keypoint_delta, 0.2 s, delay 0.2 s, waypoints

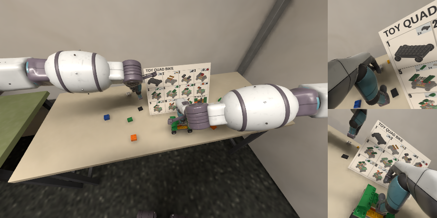R 90 519 380, -1 99 17, -8 -17 98, 23, tips 24 28 133, 25 89 135, 9 55 92. L -167 474 509, 1 100 1, 49 1 -87, 26, tips 24 -26 133, 25 -90 135, 9 -55 93. Base. Head 6 51. Camera 610, 0 77 63, 100 0 0

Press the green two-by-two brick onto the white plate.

R501510502501500495497499504t500500500i500500500m500500500 L499500501503500496499500503t499500500i500500500m500500499 B500500500 E498500
